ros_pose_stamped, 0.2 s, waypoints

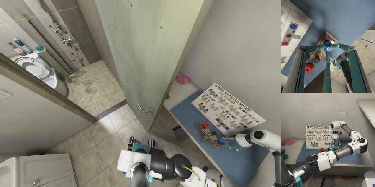R 242 -654 979, 0 0 -100, -79 61 0, 17, tips 0 -13 199, 12 7 199, -15 8 199. Base. Camera 93 -2 1827, 50 8 -86, 15 -99 -1
pose: {position: {x: 0.2420, y: -0.6541, z: 0.9793}, orientation: {x: 0.439, y: -0.899, z: 0.000, w: 0.000}}
gripper: {position: 0.0170}
thumb: {thumb_x: 0.0000, thumb_y: -0.0134, thumb_z: 0.1994}
index: {index_x: 0.0123, index_y: 0.0075, index_z: 0.1994}
middle: {middle_x: -0.0147, middle_y: 0.0083, middle_z: 0.1989}
base: {forward: 0.0000, left: 0.0000, turn_left: 0.000}

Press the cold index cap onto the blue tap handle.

pose: {position: {x: 0.2416, y: -0.6541, z: 0.9781}, orientation: {x: 0.439, y: -0.899, z: -0.001, w: 0.001}}
gripper: {position: 0.0022}
thumb: {thumb_x: 0.0000, thumb_y: -0.0064, thumb_z: 0.1970}
index: {index_x: 0.0025, index_y: 0.0024, index_z: 0.1964}
middle: {middle_x: -0.0065, middle_y: 0.0035, middle_z: 0.1968}
base: {forward: -0.0001, left: 0.0000, turn_left: 0.000}
